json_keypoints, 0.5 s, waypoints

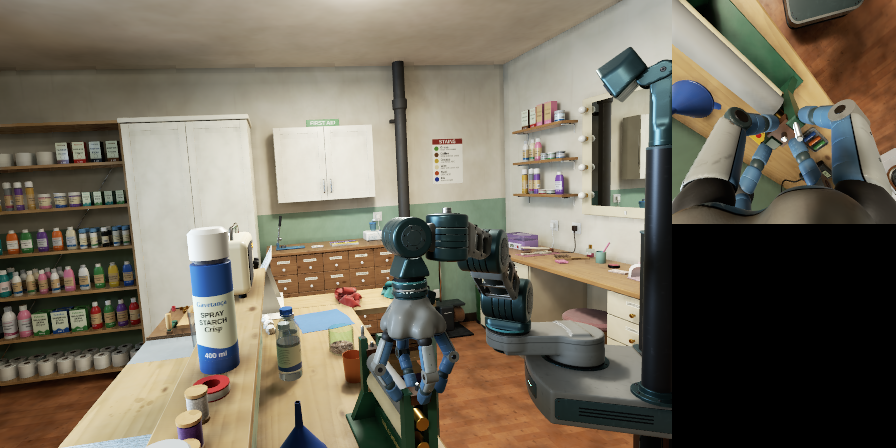R 402 484 208, -4 6 -100, -53 85 8, 25, tips 0 -22 156, 38 0 157, 0 22 159, -38 0 157. Base. Camera 309 1121 564, 33 -94 -10, -94 -33 -6
{"arm": {"points": [407.5, 476.3, 328.1, 414.3, 465.2, 206.7, 390.6, 503.1, 210.1], "thumb": [0.0, -21.9, 156.5], "index": [38.4, 0.0, 156.9], "middle": [0.0, 22.0, 158.6], "ring": [-37.7, 0.0, 157.2]}, "base": [0.0, 0.0, 0.000]}

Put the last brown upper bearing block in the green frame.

{"arm": {"points": [407.8, 476.8, 308.2, 410.7, 471.6, 187.4, 394.7, 497.2, 189.7], "thumb": [0.0, -20.5, 158.1], "index": [46.5, 0.0, 158.1], "middle": [0.0, 15.2, 156.4], "ring": [-45.5, 0.0, 157.5]}, "base": [0.1, 0.0, 0.001]}
